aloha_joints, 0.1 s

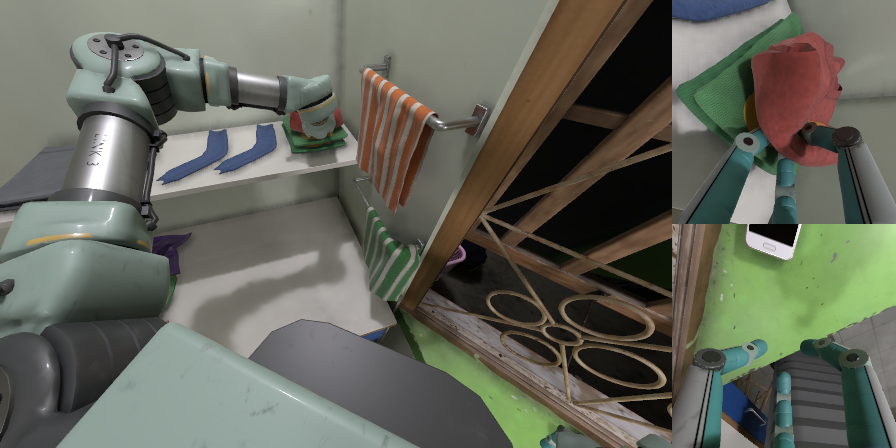R joints 69 83 -124 137 -156 68 69, 202 -377 887, 0 0 -100, -94 34 0, 44, tips 0 -30 146, 26 15 146, -26 15 147. L joints 114 40 -120 95 -150 80 78, 693 323 1228, 71 33 -62, 49 40 77, 4, tips 0 20 146, 6 1 148, -3 0 148. Torso joints 506. Base. Head 22 48. Camera 99 29 1539, 62 25 -75, 37 -93 0
[1.991, 0.692, -2.089, 1.658, -2.611, 1.398, 1.366, 0.03, 0.000, 0.020, 0.146, 0.006, 0.001, 0.148, -0.003, 0.000, 0.148, 1.203, 1.457, -2.162, 2.383, -2.724, 1.184, 1.213, 0.31, 0.000, -0.030, 0.146, 0.026, 0.015, 0.146, -0.026, 0.015, 0.147, 0.506, 0.000, 0.000, 0.000, 0.383, 0.837]

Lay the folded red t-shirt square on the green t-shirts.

[1.996, 0.687, -2.122, 1.719, -2.714, 1.437, 1.437, 0.18, 0.000, -0.001, 0.135, -0.026, 0.015, 0.122, 0.027, 0.015, 0.122, 1.203, 1.457, -2.162, 2.383, -2.723, 1.184, 1.212, 0.31, 0.000, -0.030, 0.146, 0.026, 0.015, 0.146, -0.026, 0.015, 0.147, 0.506, 0.000, 0.000, 0.000, 0.381, 0.838]
